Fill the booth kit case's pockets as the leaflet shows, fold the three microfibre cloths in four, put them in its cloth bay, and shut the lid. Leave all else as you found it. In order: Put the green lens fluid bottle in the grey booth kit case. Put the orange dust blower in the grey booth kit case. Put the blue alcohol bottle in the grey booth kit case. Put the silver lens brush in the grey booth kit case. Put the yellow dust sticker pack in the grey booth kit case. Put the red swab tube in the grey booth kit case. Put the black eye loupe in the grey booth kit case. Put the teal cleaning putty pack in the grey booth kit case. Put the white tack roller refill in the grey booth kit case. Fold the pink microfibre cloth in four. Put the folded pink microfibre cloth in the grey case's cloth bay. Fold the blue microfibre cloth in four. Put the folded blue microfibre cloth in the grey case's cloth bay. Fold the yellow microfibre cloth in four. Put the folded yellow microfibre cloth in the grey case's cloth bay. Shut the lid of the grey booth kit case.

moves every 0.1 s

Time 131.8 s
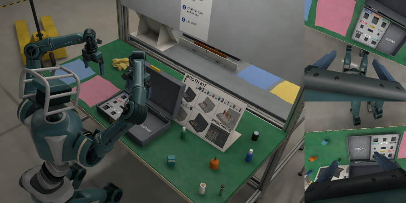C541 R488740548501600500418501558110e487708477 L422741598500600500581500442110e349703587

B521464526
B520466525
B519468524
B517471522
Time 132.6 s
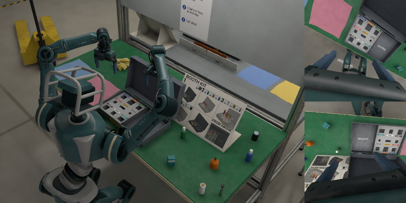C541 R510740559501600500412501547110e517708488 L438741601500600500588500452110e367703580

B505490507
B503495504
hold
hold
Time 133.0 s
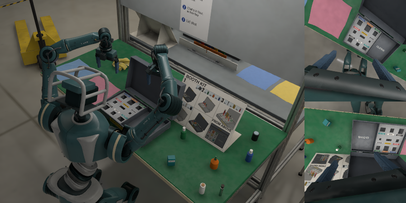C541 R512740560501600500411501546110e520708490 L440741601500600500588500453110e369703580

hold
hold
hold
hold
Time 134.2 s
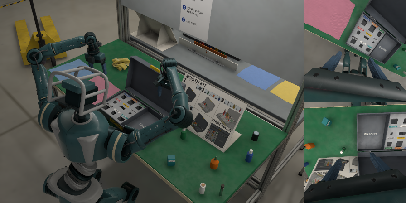C541 R524757555501600500418501557082e533721484 L424753609514599493587485454076e348713588

R524533490500507500500 L470522514496500493500
R524533489500506500492 L470522514496500493489
R524533490500506500500e517530488 L470522514496500493500e465535507
R524533489500507500492e516531489 L470521513496500493489e467539507
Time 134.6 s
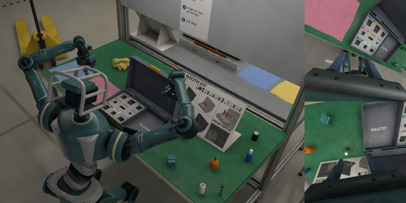C541 R534771551500600500424500564066e540731479 L411762614524596488585473455056e333726591

R525533489500507500500 L470522514496499493500
R524532490500507500493 L470522514496500493489
R522532491500506500500 L470521514496500493500
R519531493500505500500 L471521514496500493489
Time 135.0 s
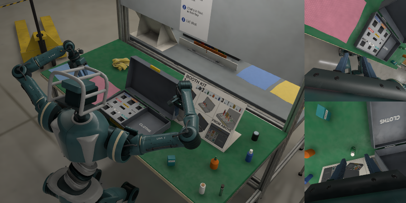C541 R544785547500600500430500571056e544742474 L398771620535592483582461457036e320741590

R515530496500504500500 L473519513496500493500
R512528499500503500500 L477517510497500494500
R508525501e504514501 L484512507498500496500
R505521502e504513502 L490507505
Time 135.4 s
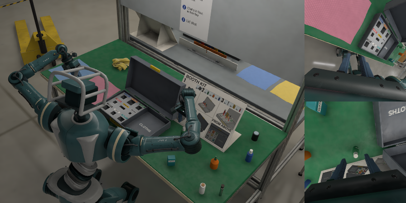C541 R548796547500600500432500574056e546748472 L390777624542588479578453459030e313751587

R503515502 L495503503499500500500
R501509502
hold
R500501500
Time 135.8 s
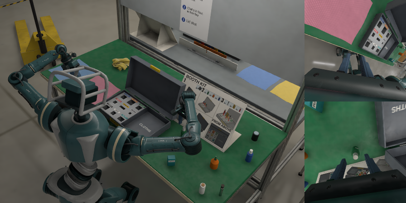C541 R549800547500600500432500574056e546750473 L389778625542588478578453459030e313751587

hold
hold
R500502500
R500506500500500500496
R500512500
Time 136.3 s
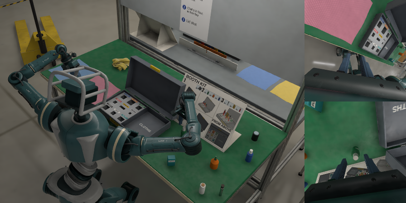C541 R549801547500600500432500573052e547750472 L389778625541588478578453459030e313751587

R500516500500500500496e502510500
R500520500
R500523500500500500496
R500521501
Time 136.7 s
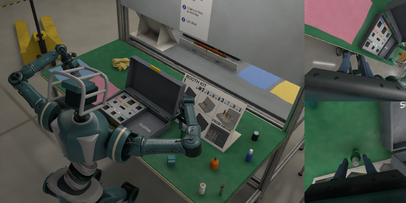C541 R549810547500600500432500573044e547754472 L389778625541588478578453459030e313751587

R500519500
R500513500
R500508500
hold
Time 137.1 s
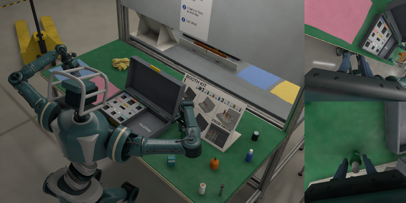C541 R549815547500600500432500573044e548756473 L389778625541588478578453459030e313751587

R500501500
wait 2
R500500500500500500496
hold
R500500500500500500496
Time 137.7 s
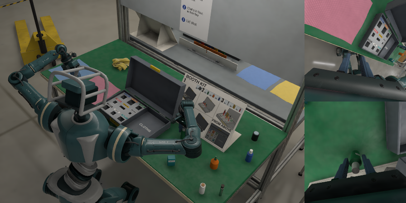C541 R549815547500600500432500573040e548756473 L389778625541588478578453459030e313751587

hold
R499500500500500500496
hold
R500500500500500500496
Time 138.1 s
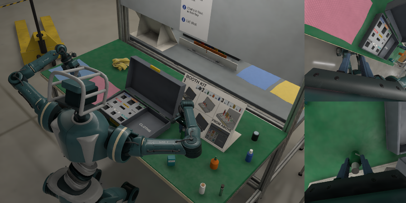C541 R549815547500600500432500573032e548756473 L389778625541588478578453459030e313751587

hold
R500500500500500500496
R500500500
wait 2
R500498500
R500496500
R499492499
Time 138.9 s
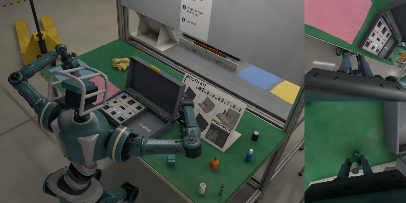C541 R549814547500600500432500573031e548756473 L389778625541588478578453459030e313751587

R498488499
R495484499
R491481500
R484479502
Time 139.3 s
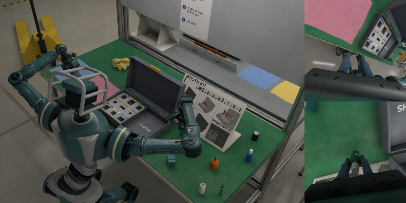C541 R546807547500600500432500574031e547754472 L389778625541588478578453459030e313751587

R478478504
R473479507e498485510
R469481512
R468487519
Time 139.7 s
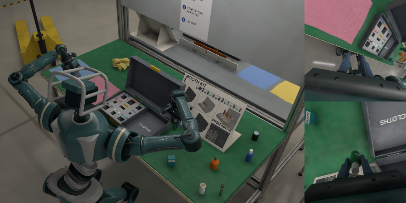C541 R534798551501600500432500574031e547749476 L389778624541588478578453459030e313751587

R468492525
R468497530
R467499533500500501500e493481539
R467500534e491482540
